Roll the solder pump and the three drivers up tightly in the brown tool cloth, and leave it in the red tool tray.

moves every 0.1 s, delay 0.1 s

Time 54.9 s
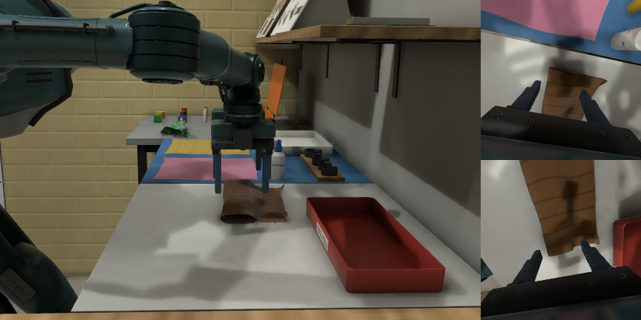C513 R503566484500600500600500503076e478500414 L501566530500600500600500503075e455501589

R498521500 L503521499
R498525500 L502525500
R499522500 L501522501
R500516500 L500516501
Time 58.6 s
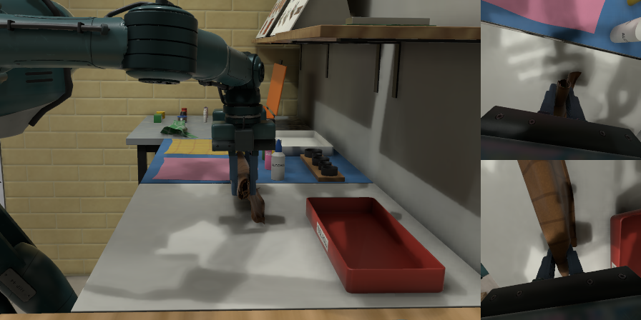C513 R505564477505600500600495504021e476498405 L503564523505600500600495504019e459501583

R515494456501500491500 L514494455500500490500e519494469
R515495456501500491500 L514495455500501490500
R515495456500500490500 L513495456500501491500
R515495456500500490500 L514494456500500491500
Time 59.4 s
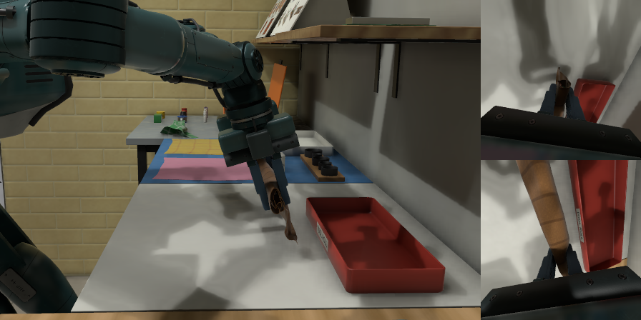C513 R518559439533595502594467504020e459496374 L515559485532595502594468504019e472498551

R512495465500500492500 L511496465500500492500
R509497476500501495500 L508497475500501494500
R504499487500501497500 L504498487500501497500
R501499496 L501499496
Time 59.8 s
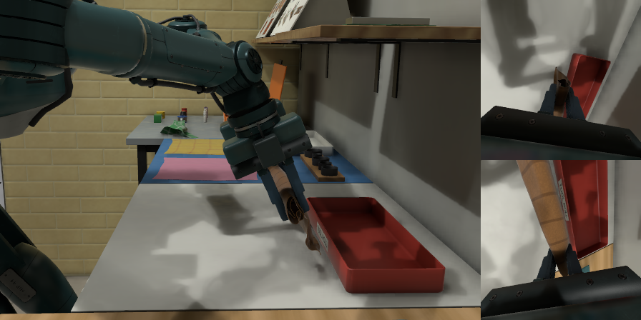C513 R522558425542591501591458504019e452496367 L519557471542591502591458504019e473498541

L500500499
hold
hold
hold
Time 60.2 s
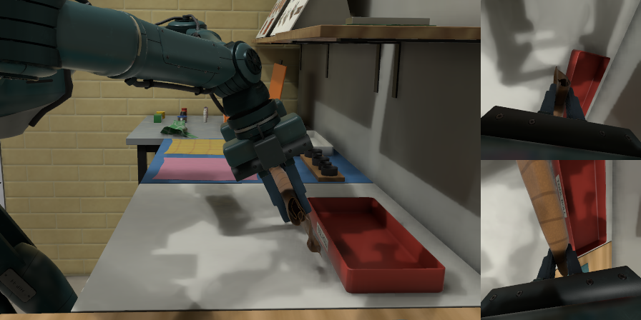C513 R522557425542591501591458504019e452496367 L519557471542591502591458504019e473498540

hold
hold
R501499501
hold
hold
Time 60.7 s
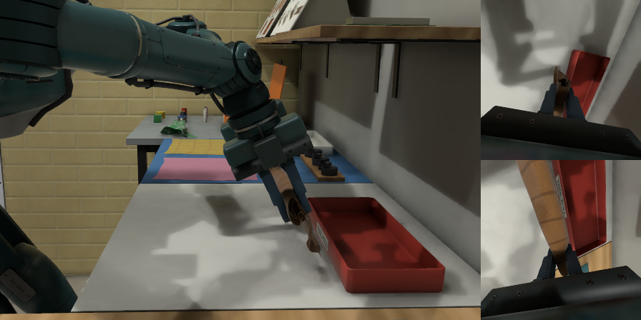C513 R522557425542591501591458504019e452496367 L519557471542591502591458504019e473498540

hold
R500500500
hold
R508500501501500497500 L507500500500500497500
R522501502501500492500 L521501501500500492500
R532502503501500488500 L532502501500501489500
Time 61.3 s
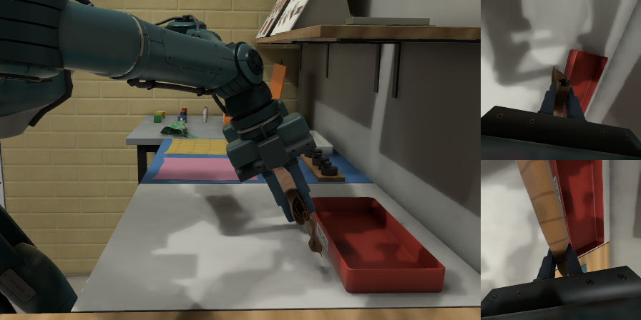C513 R525557425545589502589455504019e452496367 L522557471545589502589455504019e473498540

R537501503501500487500 L537501502501501487500
R536503503501500488500 L535502502501501487500
R532507503501500489500e505504505 L532507501500501489500e500506491
R526512502501501492500 L526513501500501493500
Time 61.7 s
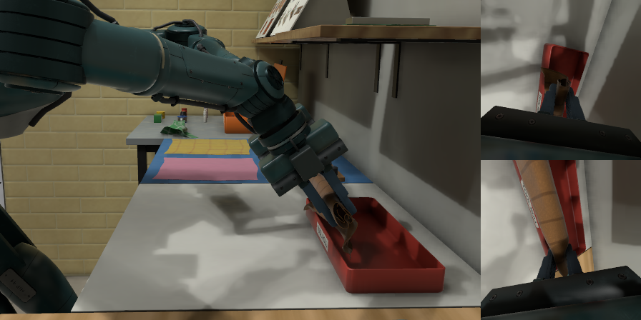C513 R542560426562579502579438504019e457500372 L539559472562579503579438504019e472501537

R519517502501501496500 L519517500500500496500
R516519502 L516519500
R515517501 L516518500
R516515501 L516515500500501500500
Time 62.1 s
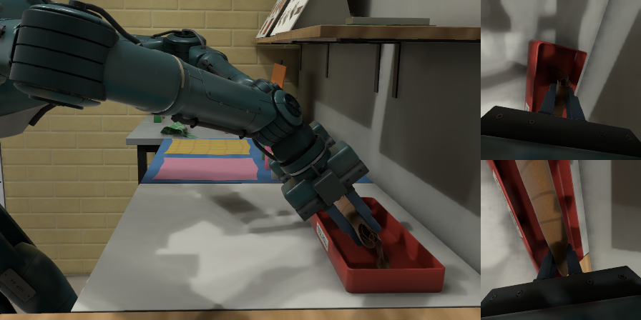C513 R550567427564577502577436503019e461504377 L547567473564577503577436504019e472506532

R517514501 L516513500
R516512501 L516512500
R513510501 L514510500
R509507501 L509507499
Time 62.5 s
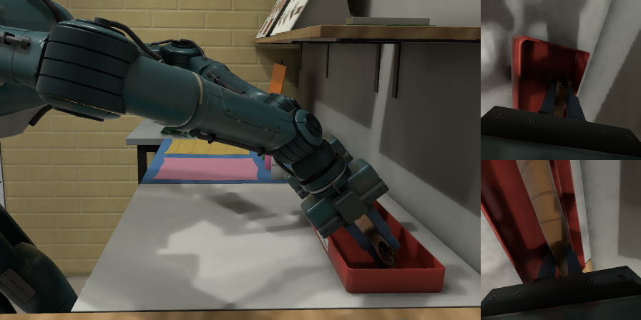C513 R556573427564577502577436503019e465507382 L553573473564577503577436504019e470511526

L504503499
R503499501500499500518 L502500500500500500518
R505496501 L504498500
R504496500500500500500 L504496500
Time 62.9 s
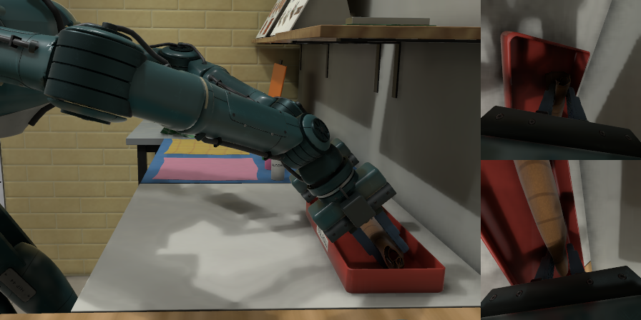C513 R558573427564577503576436504029e465508383 L555573473564577503577436504027e470512525

R500497499 L501495500
R493492499 L494490500
R486483499 L486484500
R480478499 L480479500e505482521
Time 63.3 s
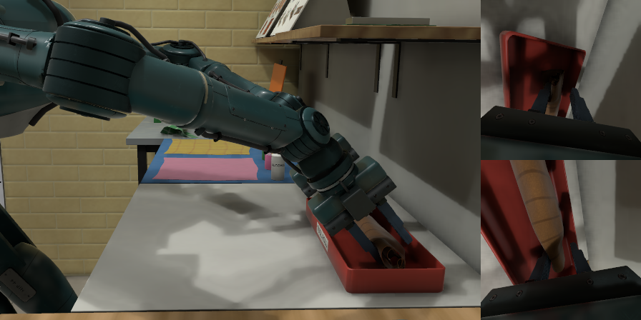C513 R557570427564577503576436503037e465507382 L554570473564577503577436504037e470510526

R476479498500500501500 L476480500500500501500e504481520
R470483498500500504500 L470484500500500504500e503482518
R461488498500500507500 L461488499500500507500
R454491498499500508500 L454491499500499509500
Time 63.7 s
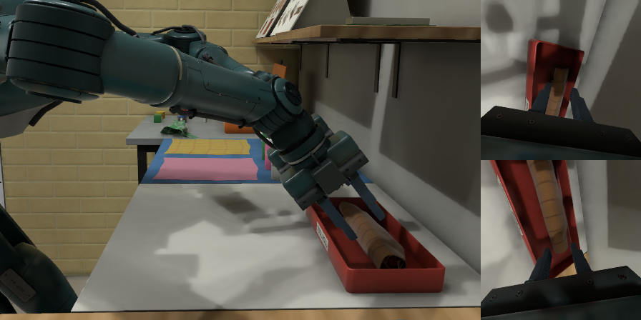C513 R543561426561580503579439503037e458501373 L540561472561579502579439503037e472501536

R451493497499500509500 L451494499500499509500
R451494497499500510500e490498490 L451495498500500510500e500490512
R451494497500500510500 L450495498500500510500
R455495497500500509500 L455495499500499509500
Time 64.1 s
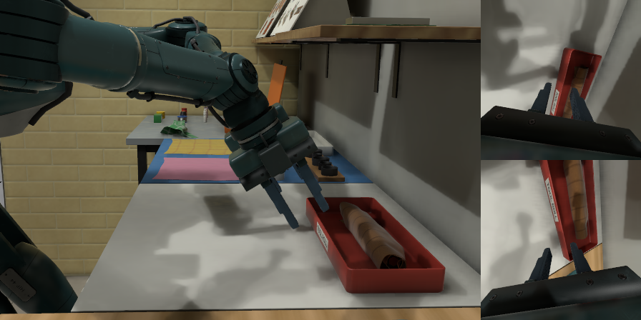C513 R521558425549587502587450504037e450499365 L518557471550587502587450504037e472497542

R464495498500500507500 L464496499500499508500
R477497499499500506500e493490495 L477498499500500506500
R488500499 L488500500
R496500500 L495500500
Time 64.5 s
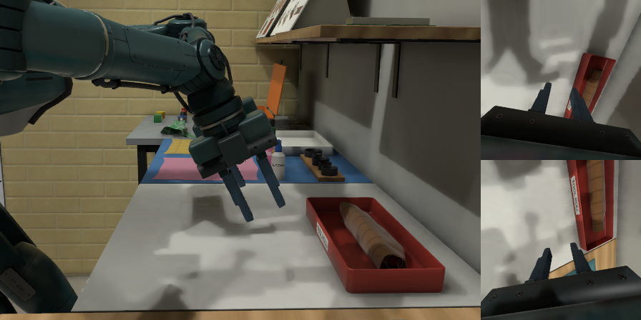C513 R510556425543590502590457504037e446496362 L507556471543590502590457504037e472496543

hold
R500500500 L500500499
hold
hold
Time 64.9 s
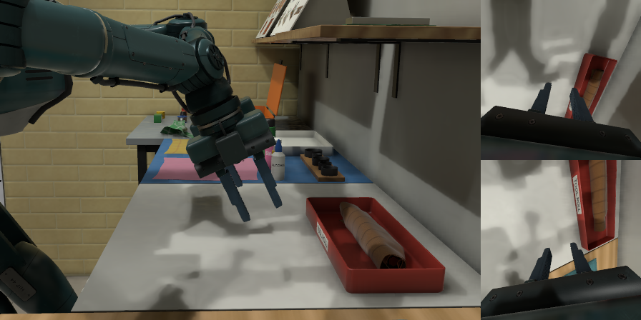C513 R510556425542591501590458504037e446496362 L507556471543590502590457504037e472496543

hold
hold
hold
hold
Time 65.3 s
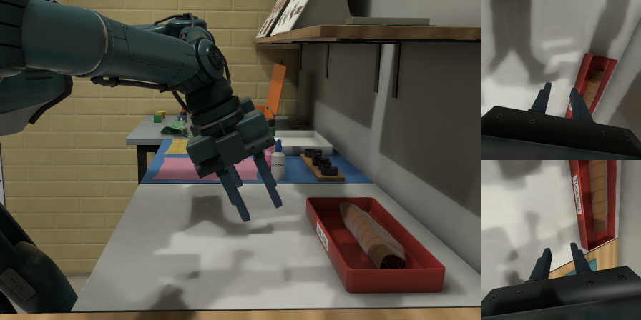C513 R510556425542591501590458504037e446496362 L507556471543590502590457504037e472496543

hold
hold
hold
hold
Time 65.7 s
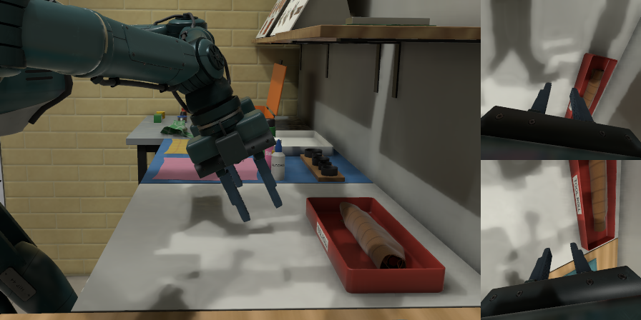C513 R510556425542591501590458504037e446496362 L507556471543590502590457504037e472496543

done
